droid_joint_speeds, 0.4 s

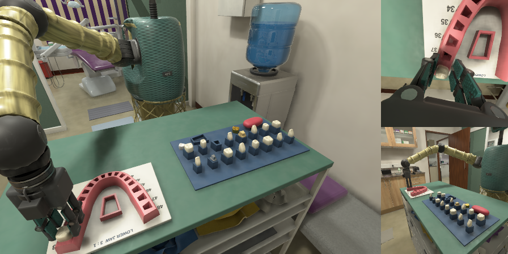R joints 121 36 27 65 -46 -67 19, 907 -509 70, 0 -1 -100, 25 97 0, 35. Torso joints 603. Base. Camera 1250 -351 478, -76 36 -54, 44 90 -2

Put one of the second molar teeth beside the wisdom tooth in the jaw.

[0.17, -0.07, -0.05, 0.10, 0.07, -0.05, 0.24, 0.59, 0.000, 0.000, 0.000, 0.000]
